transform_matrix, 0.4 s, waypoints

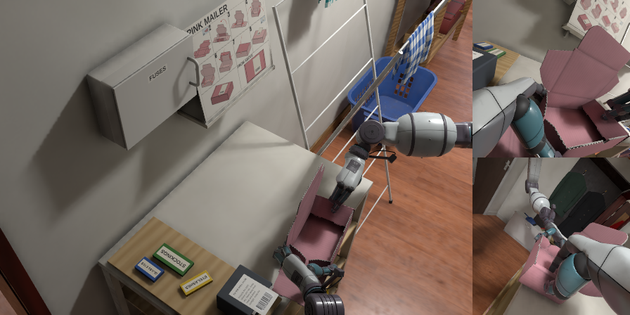R 568 -157 841, 9 36 -93, -9 93 35, 9, tips 21 37 154, 23 79 155, 9 54 89. L 553 44 811, 12 -83 -55, -99 -14 0, 119, tips 22 25 144, 30 -128 151, 6 -132 150. Base. Camera 249 825 2094, 41 -55 -73, -80 -60 0
right matrix: -0.991 -0.093 0.094 0.568 -0.053 0.930 0.363 -0.157 -0.121 0.354 -0.927 0.841; gripper: 0.009; thumb: 0.021 0.037 0.154; index: 0.023 0.079 0.155; middle: 0.009 0.054 0.089
left matrix: 0.073 -0.990 0.118 0.553 -0.543 -0.139 -0.828 0.044 0.837 -0.003 -0.548 0.811; gripper: 0.119; thumb: 0.022 0.025 0.144; index: 0.030 -0.128 0.151; middle: 0.006 -0.132 0.150
base: 0.000 0.000 0.000

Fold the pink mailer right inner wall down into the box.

right matrix: -0.991 -0.093 0.094 0.568 -0.053 0.931 0.362 -0.157 -0.121 0.354 -0.927 0.841; gripper: 0.000; thumb: 0.022 0.044 0.152; index: 0.023 0.075 0.154; middle: 0.009 0.054 0.086
left matrix: 0.073 -0.991 0.114 0.552 -0.543 -0.135 -0.829 0.044 0.837 -0.001 -0.548 0.811; gripper: 0.118; thumb: 0.021 0.006 0.151; index: 0.029 -0.108 0.159; middle: 0.006 -0.119 0.155
